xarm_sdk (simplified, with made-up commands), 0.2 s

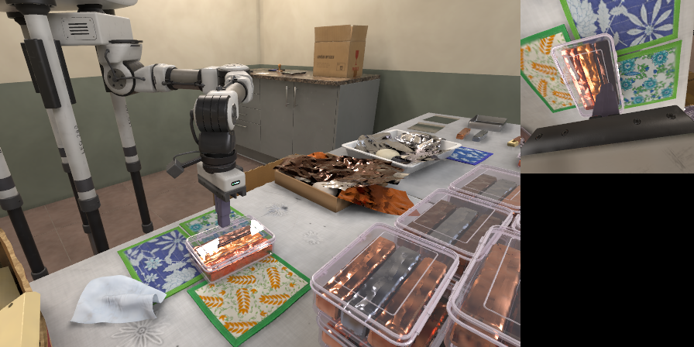R 606 -435 820, 0 0 -100, -64 76 0, 0. Camera 715 -956 1155, -5 91 -40, 100 5 -2
arm.set_servo_cartesian([605.6, -434.9, 820.1, -180.0, -0.2, -139.9])
arm.set_gripper_position(0)

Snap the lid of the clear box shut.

arm.set_servo_cartesian([604.9, -435.6, 808.0, -180.5, -0.2, -141.4])
